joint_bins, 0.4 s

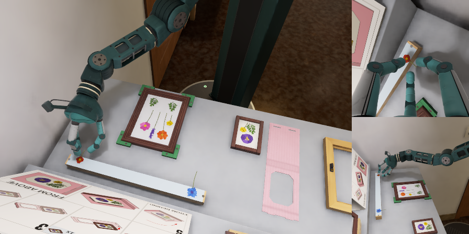R joints -7 43 43 73 -33 103, 750 181 53, 48 38 -79, -62 -49 -62, 26, tips 0 -21 153, 19 11 153, -19 11 153. Torso joints 682. Base. Camera 714 601 714, -31 -45 -84, -82 57 0

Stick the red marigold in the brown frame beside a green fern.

127 140 91 167 134 82 12 128 133 126 122 124 125 135 124 125 128 128 128 128
